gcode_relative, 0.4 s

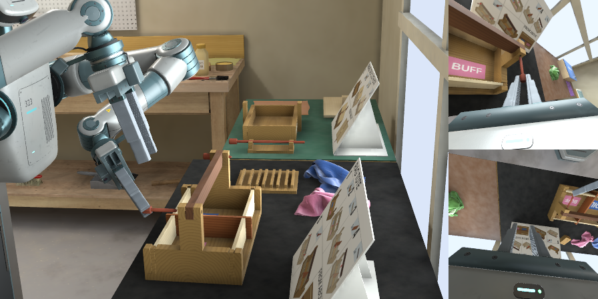R 560 -497 1206, 31 1 -95, 1 100 1, 34. L 483 -278 998, 63 -60 -49, -2 -64 77, 16. Base. Camera 865 -1544 1559, -14 94 -31, 99 14 -3

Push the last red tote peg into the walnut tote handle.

T2 G91 G1 X22.4 Y-0.7 Z-0.5 A0.0 B0.0 C0.0 S0.4
